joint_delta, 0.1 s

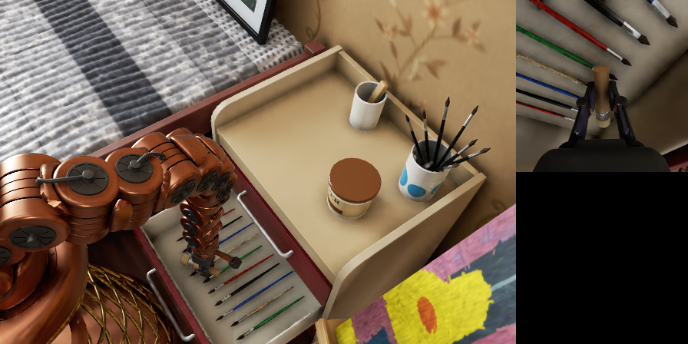R joints 31 36 -16 19 -99 4 -12, 434 -43 44, -4 -1 -100, -94 -35 4, 19. Torso joints 446. Camera 113 -528 1369, 41 38 -83, 69 -72 1

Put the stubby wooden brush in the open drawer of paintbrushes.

R493502506498499500495481
